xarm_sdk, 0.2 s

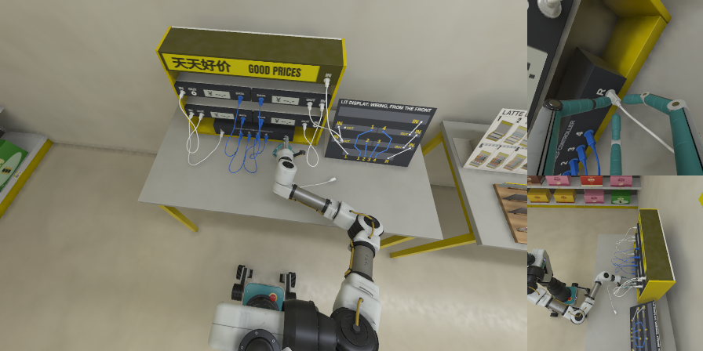R 801 -14 55, 85 4 -53, -53 3 -85, 24, tips 0 -14 197, 17 11 198, -17 12 199. Base. Camera 148 3 960, 45 7 -89, 14 -99 0
arm.set_servo_cartesian([801.5, -14.4, 55.4, -121.7, 2.8, -89.1])
arm.set_gripper_position(116)
arm.move_thumb(0.0, -13.9, 197.4)
arm.move_index(17.3, 11.0, 198.3)
arm.move_middle(-17.1, 11.8, 198.7)
base.move(0.0, 0.0, 0.0)

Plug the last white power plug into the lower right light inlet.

arm.set_servo_cartesian([777.3, -5.8, 66.2, -122.8, -7.5, -89.6])
arm.set_gripper_position(207)
arm.move_thumb(0.0, -25.7, 198.8)
arm.move_index(24.5, 14.5, 199.3)
arm.move_middle(-25.0, 14.8, 199.4)
base.move(0.0, -0.1, 0.0)
